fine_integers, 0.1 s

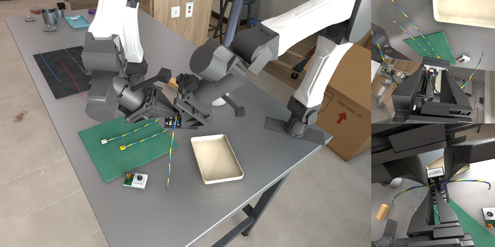R 295 -57 134, -33 66 -67, 94 29 -17, 9. L 294 -26 121, 7 -67 -74, 94 29 -17, 44. Camera 736 92 533, -71 -19 -68, -33 94 9
29458,-5721,13443,-14653,-18372,-4388,897,29362,-2577,12075,14497,21086,-7507,4369

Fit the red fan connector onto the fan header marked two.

29430,-5652,13390,-14651,-18286,-4417,0,29331,-2499,12038,14508,21129,-7477,3369
